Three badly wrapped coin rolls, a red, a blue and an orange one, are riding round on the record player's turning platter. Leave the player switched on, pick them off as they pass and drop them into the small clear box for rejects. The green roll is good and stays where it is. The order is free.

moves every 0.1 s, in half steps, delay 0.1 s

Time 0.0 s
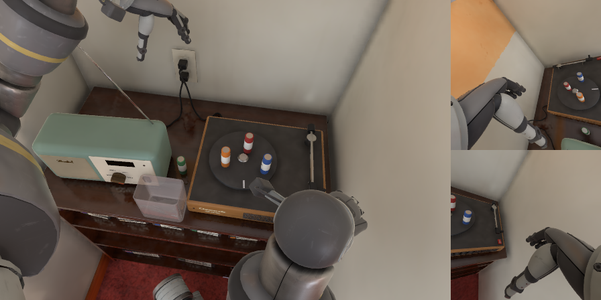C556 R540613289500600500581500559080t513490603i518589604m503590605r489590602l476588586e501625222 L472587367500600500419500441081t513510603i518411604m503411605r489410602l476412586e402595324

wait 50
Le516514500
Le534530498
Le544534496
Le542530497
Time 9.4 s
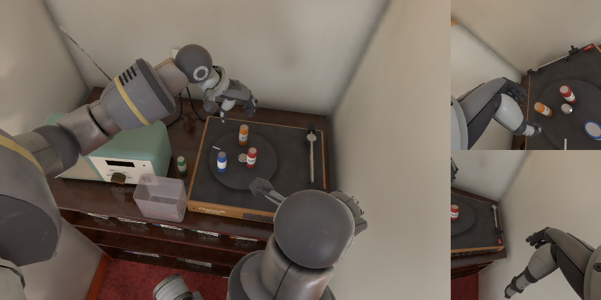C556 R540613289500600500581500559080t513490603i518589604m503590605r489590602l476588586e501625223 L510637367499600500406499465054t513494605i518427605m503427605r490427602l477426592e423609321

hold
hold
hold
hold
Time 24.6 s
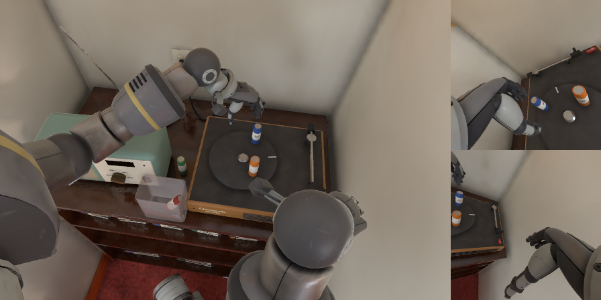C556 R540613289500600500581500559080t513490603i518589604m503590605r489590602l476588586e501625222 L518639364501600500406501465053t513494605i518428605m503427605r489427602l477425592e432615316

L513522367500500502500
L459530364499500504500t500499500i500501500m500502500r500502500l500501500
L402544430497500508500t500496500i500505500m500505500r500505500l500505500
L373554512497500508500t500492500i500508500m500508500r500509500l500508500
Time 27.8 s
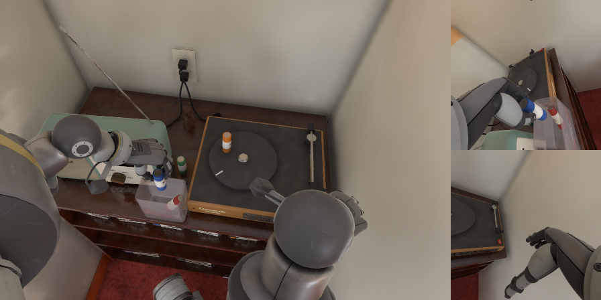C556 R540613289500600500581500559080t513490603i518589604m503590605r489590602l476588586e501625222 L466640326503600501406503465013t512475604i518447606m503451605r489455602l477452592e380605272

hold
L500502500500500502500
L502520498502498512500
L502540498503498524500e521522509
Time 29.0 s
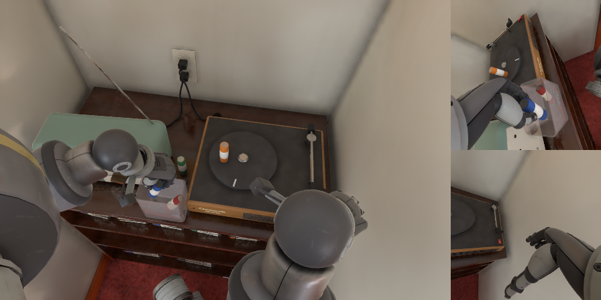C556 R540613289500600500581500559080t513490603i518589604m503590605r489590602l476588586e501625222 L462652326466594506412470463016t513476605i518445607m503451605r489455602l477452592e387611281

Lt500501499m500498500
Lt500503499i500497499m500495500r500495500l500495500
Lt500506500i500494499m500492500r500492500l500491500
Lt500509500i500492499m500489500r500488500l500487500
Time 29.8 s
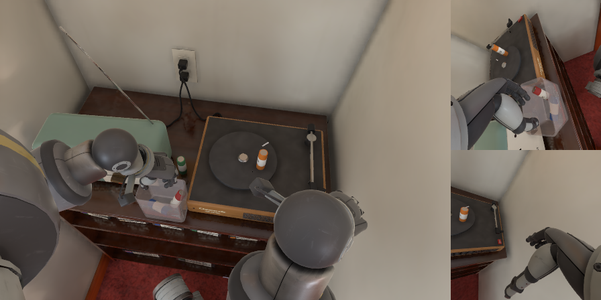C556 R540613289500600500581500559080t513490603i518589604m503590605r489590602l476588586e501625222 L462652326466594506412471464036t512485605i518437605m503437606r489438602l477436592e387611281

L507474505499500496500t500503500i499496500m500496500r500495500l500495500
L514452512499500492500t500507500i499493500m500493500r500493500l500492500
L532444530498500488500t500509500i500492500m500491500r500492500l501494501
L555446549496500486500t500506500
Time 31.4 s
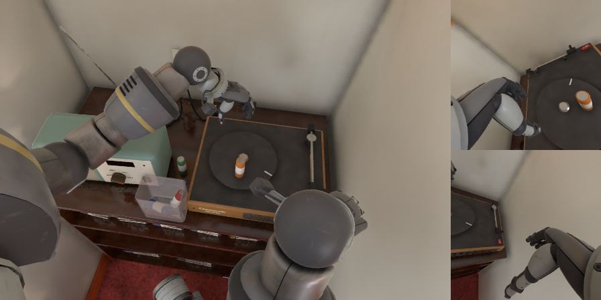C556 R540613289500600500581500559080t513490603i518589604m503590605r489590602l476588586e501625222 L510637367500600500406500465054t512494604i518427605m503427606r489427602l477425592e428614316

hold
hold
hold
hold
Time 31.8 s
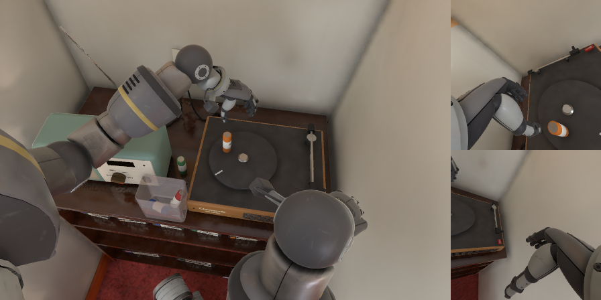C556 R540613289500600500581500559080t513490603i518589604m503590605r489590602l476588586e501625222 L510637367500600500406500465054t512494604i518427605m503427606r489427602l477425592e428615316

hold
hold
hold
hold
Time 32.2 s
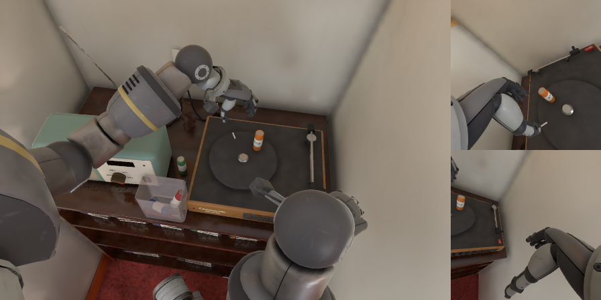C556 R540613289500600500581500559080t513490603i518589604m503590605r489590602l476588586e501625222 L510637367501600500406500465054t512494604i518427605m503427606r489427602l477425592e428615316

hold
hold
hold
hold
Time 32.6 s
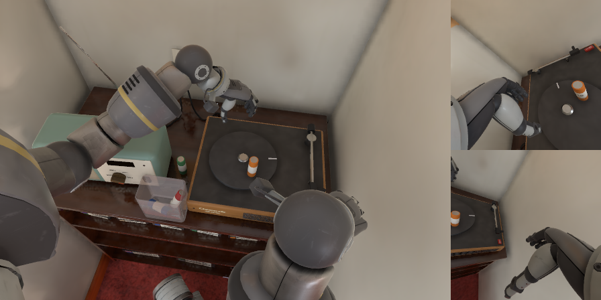C556 R540613289500600500581500559080t513490603i518589604m503590605r489590602l476588586e501625222 L510637367501600500406500465054t512494604i518427605m503427606r489427602l477425592e428615316

hold
hold
hold
hold
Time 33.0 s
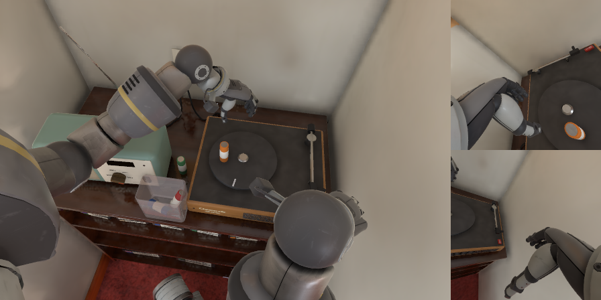C556 R540613289500600500581500559080t513490603i518589604m503590605r489590602l476588586e501625222 L510637367500600500406500465054t512494604i518427605m503427606r489427602l477425592e428615316

hold
hold
hold
hold
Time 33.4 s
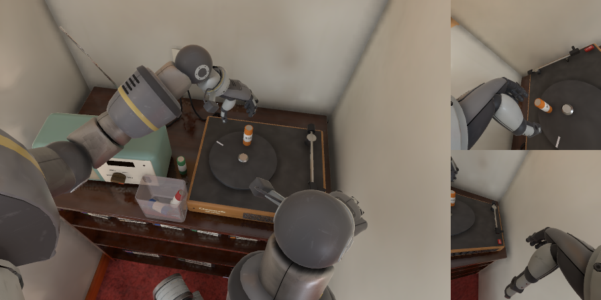C556 R540613289500600500581500559080t513490603i518589604m503590605r489590602l476588586e501625222 L510637367500600500406500465054t512494604i518427605m503427606r489427602l477425592e428615316

hold
hold
hold
hold
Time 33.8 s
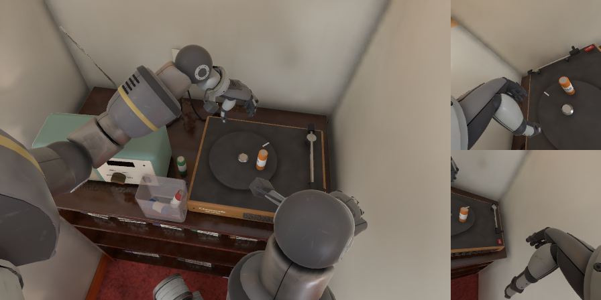C556 R540613289500600500581500559080t513490603i518589604m503590605r489590602l476588586e501625222 L510637367500600500406500465054t512494604i518427605m503427606r489427602l477425592e428615316

hold
hold
hold
hold
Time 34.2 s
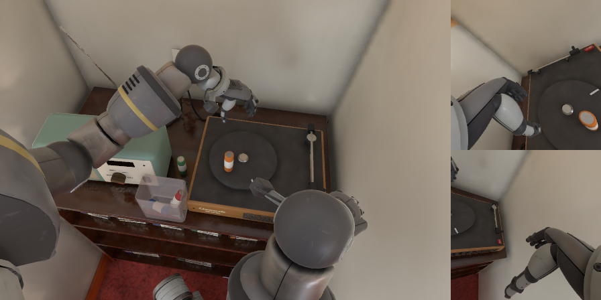C556 R540613289500600500581500559080t513490603i518589604m503590605r489590602l476588586e501625222 L510637367500600500406500465054t512494604i518427605m503427606r489427602l477425592e428615316

hold
hold
hold
hold
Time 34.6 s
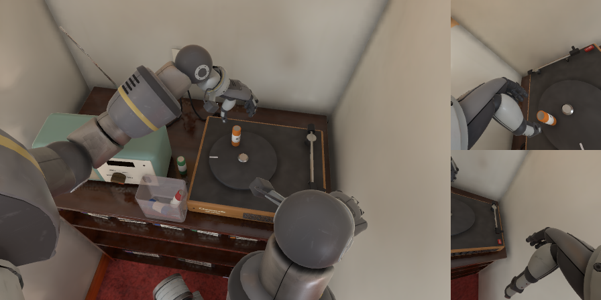C556 R540613289500600500581500559080t513490603i518589604m503590605r489590602l476588586e501625222 L510637367500600500406500465054t512494604i518427605m503427606r489427602l477425592e428615316

hold
hold
hold
hold
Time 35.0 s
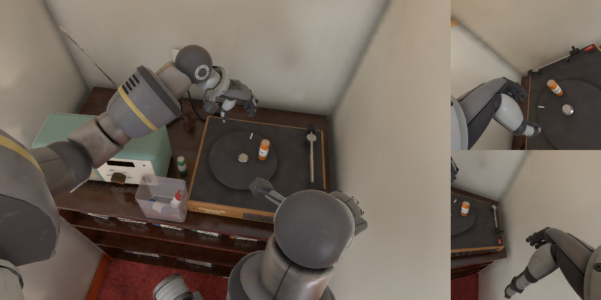C556 R540613289500600500581500559080t513490603i518589604m503590605r489590602l476588586e501625222 L510637367500600500406500465054t512494604i518427605m503427606r489427602l477425592e428615316

hold
hold
hold
hold
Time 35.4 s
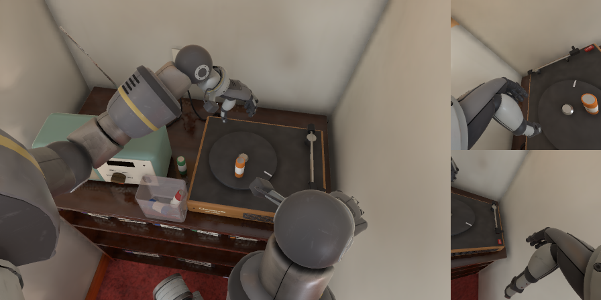C556 R540613289500600500581500559080t513490603i518589604m503590605r489590602l476588586e501625222 L510637367500600500406500465054t512494604i518427605m503427606r489427602l477425592e428615316

hold
hold
hold
hold
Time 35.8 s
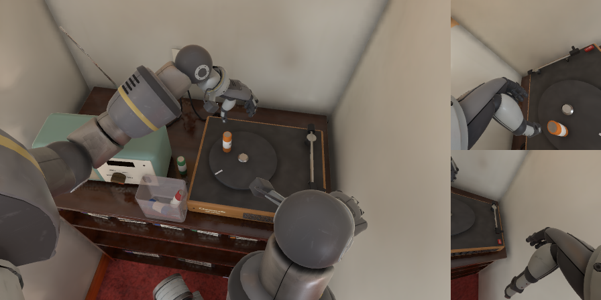C556 R540613289500600500581500559080t513490603i518589604m503590605r489590602l476588586e501625222 L510637367500600500406500465054t512494604i518427605m503427606r489427602l477425592e428615316

hold
hold
hold
hold
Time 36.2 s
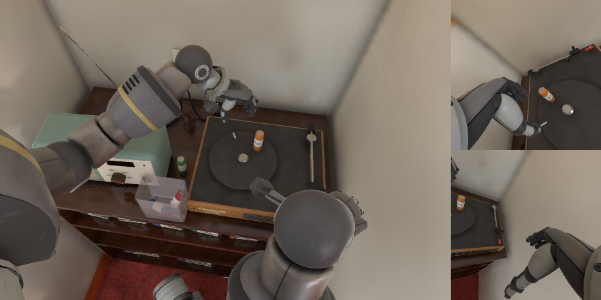C556 R540613289500600500581500559080t513490603i518589604m503590605r489590602l476588586e501625222 L510637367500600500406500465054t512494604i518427605m503427606r489427602l477425592e428615316

hold
hold
hold
hold
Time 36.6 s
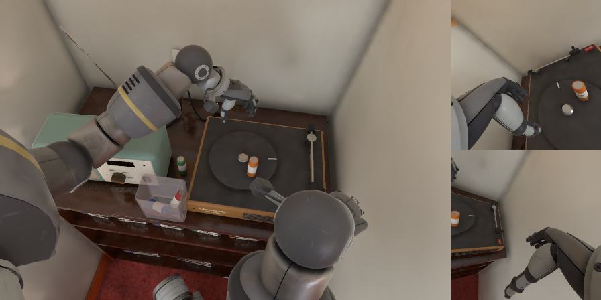C556 R540613289500600500581500559080t513490603i518589604m503590605r489590602l476588586e501625222 L510637367500600500406500465054t512494604i518427605m503427606r489427602l477425592e428615316

hold
hold
hold
hold
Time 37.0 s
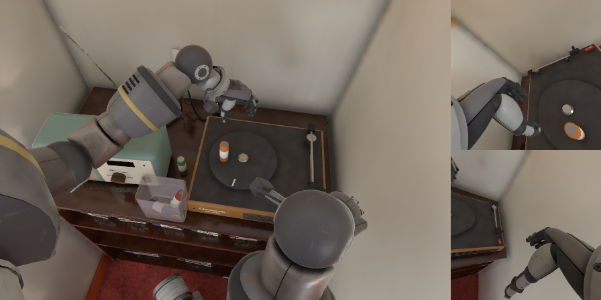C556 R540613289500600500581500559080t513490603i518589604m503590605r489590602l476588586e501625222 L510637367500600500406500465054t512494604i518427605m503427606r489427602l477425592e428615316

hold
hold
hold
hold
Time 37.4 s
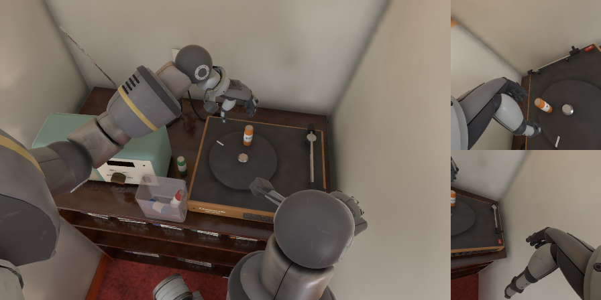C556 R540613289500600500581500559080t513490603i518589604m503590605r489590602l476588586e501625222 L510637367500600500406500465054t512494604i518427605m503427606r489427602l477425592e428615316

hold
hold
hold
hold
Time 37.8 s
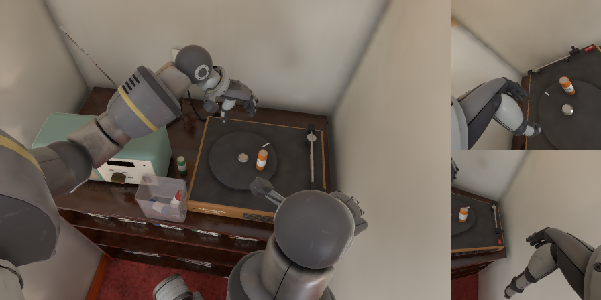C556 R540613289500600500581500559080t513490603i518589604m503590605r489590602l476588586e501625222 L510637367500600500406500465054t512494604i518427605m503427606r489427602l477425592e428615316

hold
hold
hold
hold
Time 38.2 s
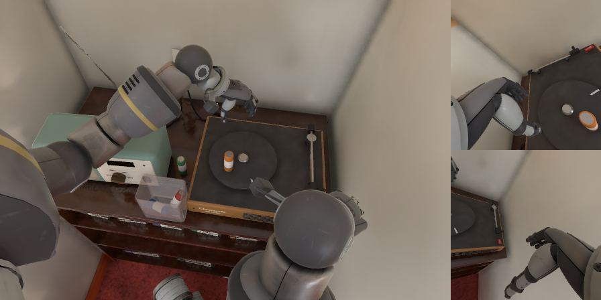C556 R540613289500600500581500559080t513490603i518589604m503590605r489590602l476588586e501625222 L510637367500600500406500465054t512494604i518427605m503427606r489427602l477425592e428615316

hold
hold
L523504493e522508495
L546510482500500502500
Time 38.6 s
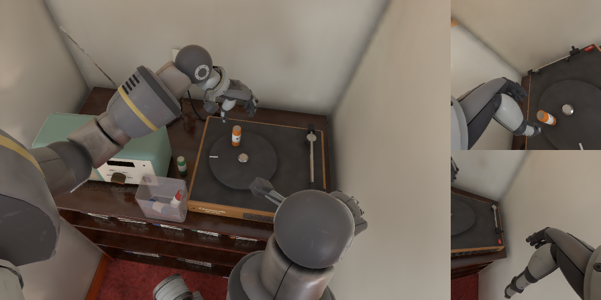C556 R540613289500600500581500559080t513490603i518589604m503590605r489590602l476588586e501625222 L511637367500600500407500465054t512494604i518427605m503427606r489427602l477425592e430615315

L554514451
L548516415
L512522388
L469530387t500498500i500501500m500502500r500502500l500501500
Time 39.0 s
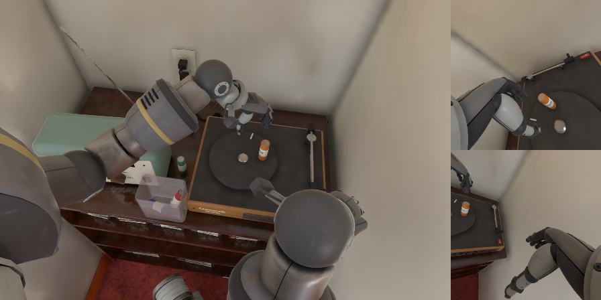C556 R540613289500600500581500559080t513490603i518589604m503590605r489590602l476588586e501625222 L521641353500600500406500465054t512494604i518427605m503427606r489427602l477425592e432621308

L424544441t500495500i500505500m500505500r500505500l500504500
L398554509t500491500i500508500m500509500r500508500l500507500e407494464
L414554567t500489500i500511500m500511500r500510500l500508499
L452546601t500489500i500511500m500511500r500511500
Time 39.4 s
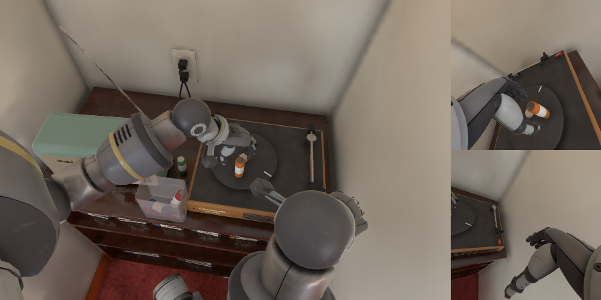C556 R540613289500600500581500559080t513490603i518589604m503590605r489590602l476588586e501625222 L507649343500600500406500465045t512490605i517432605m503432606r489432602l477431593e418622300

L506526610t500490500i500511500m500511500r500511500l500506499
L553508600t500490500i500511500m500511500r500511500l500507500
L590500561t500490500i500499500m500506500r500506500l500509500
L611498514t500501500m500506500r500506500l500510500
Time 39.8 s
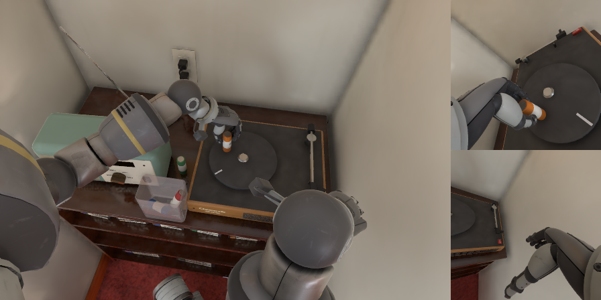C556 R540613289500600500581500559080t513490603i518589604m503590605r489590602l476588586e501625222 L509656368500600500406500465018t512477605i518446606m503447606r489447603l477441592e429617313

L604498459t501496498i500506498m500501499r500505500l500508500
L578498415t501490496i500511498m501504498e546528462
L529488394t502487496i500511498
L478474390t501489497i500507499
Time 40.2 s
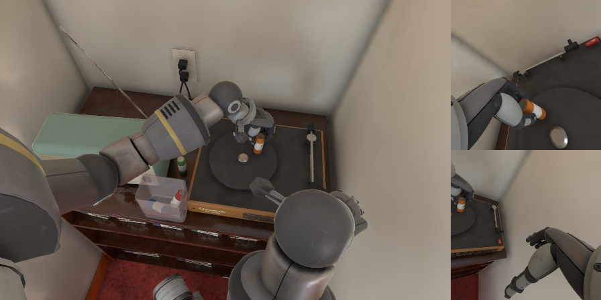C556 R540613289500600500581500559080t513490603i518589604m503590605r489590602l476588586e501625223 L528655356500600500406499465015t512475604i518446605m503449605r489452603l477450592e439622307

L429450416t501488496i499508497
L397430455t501487496i499509497m500503498
L390420508500500500500t502485495i499510496m500504498
L399422547
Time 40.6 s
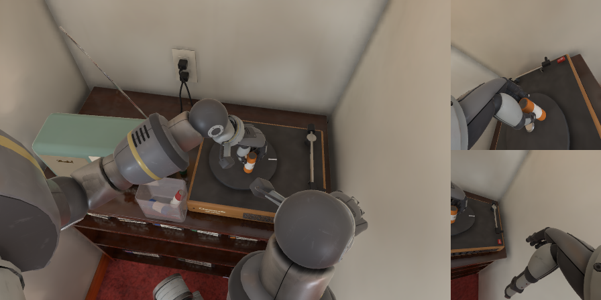C556 R540613289500600500581500559080t513490603i518589604m503590605r489590602l476588586e501625223 L511643341500600500407500464014t513474604i518446606m504449605r489453602l477450592e419621303

L419446545t502484495i499512496m500505498r500501500l500502500e441470516
L434474517500500500500
L431490483500500498500
L424496459
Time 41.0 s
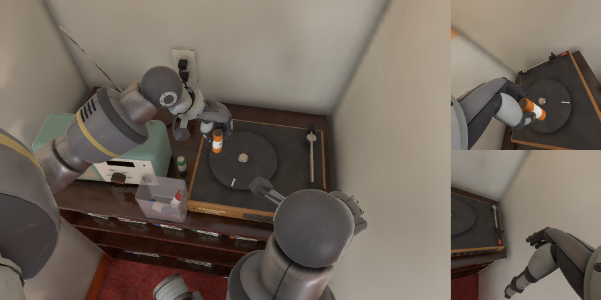C556 R540613289500600500581500559080t513490603i518589604m503590605r489590602l476588586e501625222 L494634347500600500407501464014t513474604i517446605m503449605r489453602l477452592e406616301

L424502443502500498500
L427508437
L431518434e439488403
L436524438500500500500
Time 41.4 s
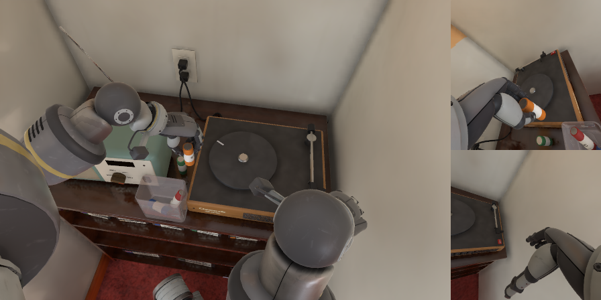C556 R540613289500600500581500559080t513490603i518589604m503590605r489590602l476588586e501625222 L477635335502600501407502464014t513474604i517446605m503449605r489454602l477452592e391613283

L448524452
L464522468500500498500
L482512484
hold
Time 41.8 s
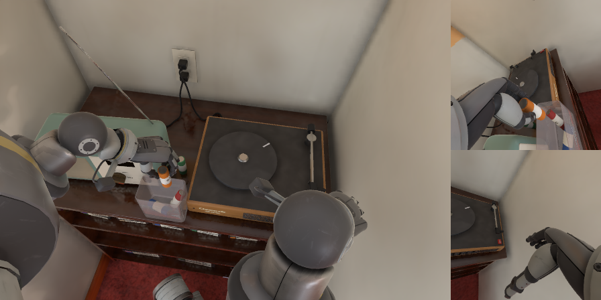C556 R540613289500600500581500559080t513490603i518589604m503590605r489590602l476588586e501625222 L467640325503600501407504464014t513474604i517446605m503449605r489454602l477452592e384609269

L500500500
hold
hold
hold
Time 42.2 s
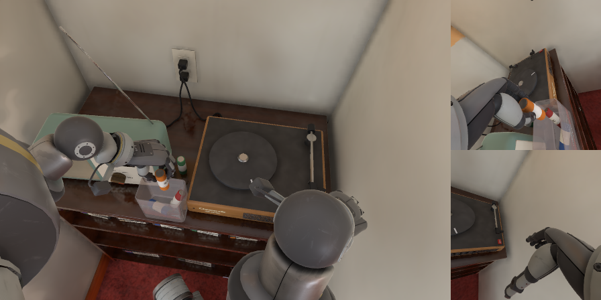C556 R540613289500600500581500559080t513490603i518589604m503590605r489590602l476588586e501625222 L467640325503600501407504464014t513474604i517446605m503449605r489454602l477452592e384609269

hold
L498522500502500514500
L494542499504500528500
L492544501506500531500
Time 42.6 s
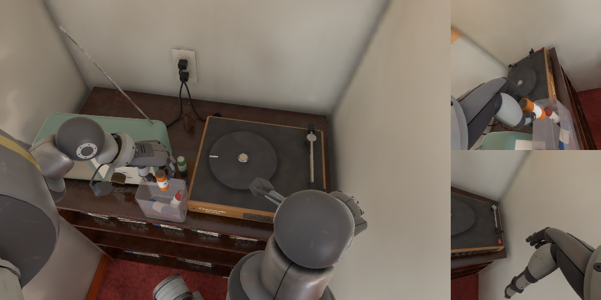C556 R540613289500600500581500559080t513490603i518589604m503590605r489590602l476588586e501625222 L466644325496600502407497464014t513474604i517446605m503449605r489454602l477452592e385610271

L492538501506500533500
L490528501505500536500
L492518501504500532500t500488496i500510497m500503499
L496508501502500518500t500496499i500503499m500501500
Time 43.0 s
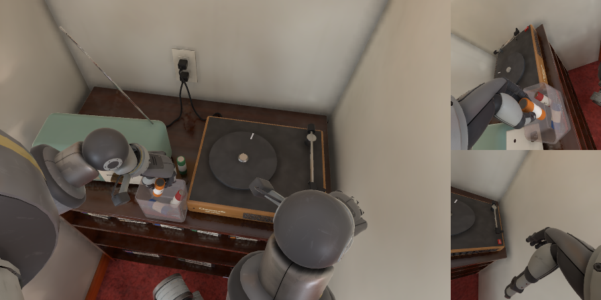C556 R540613289500600500581500559080t513490603i518589604m503590605r489590602l476588586e501625222 L463651325470595506410475464014t513474604i517446605m503449605r489454602l477452592e389612278

L498500500501500506500t500501500i500499500m500499500
L500498500r500499500l500499500
Lt500501500i500499500r500498500l500498500
Lt500501500m500499500
